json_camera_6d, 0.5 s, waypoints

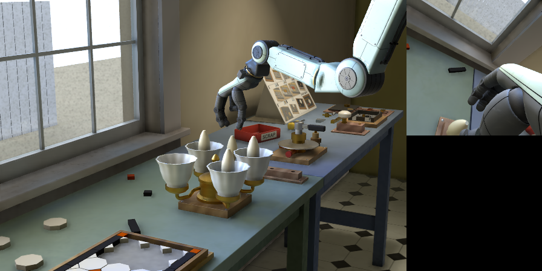R 90 -40 1945, 1 97 23, -70 -16 70, 44, tips 19 25 149, 30 88 150, 8 88 150, -13 48 80. Base. Camera 1377, 0 -97 -23
{"arm": {"position": [0.090, -0.040, 1.945], "rotation": [-0.718, 0.164, -0.676, -0.696, -0.158, 0.700], "gripper": 0.044, "thumb": [0.019, 0.025, 0.149], "index": [0.030, 0.088, 0.150], "middle": [0.008, 0.088, 0.150], "ring": [-0.013, 0.048, 0.080]}, "base": [0.000, 0.000, 0.000]}

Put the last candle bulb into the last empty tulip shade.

{"arm": {"position": [0.095, -0.016, 1.962], "rotation": [-0.637, 0.184, -0.748, -0.771, -0.146, 0.620], "gripper": 0.044, "thumb": [0.020, 0.025, 0.149], "index": [0.030, 0.088, 0.150], "middle": [0.008, 0.089, 0.150], "ring": [-0.013, 0.048, 0.080]}, "base": [0.000, 0.000, 0.000]}
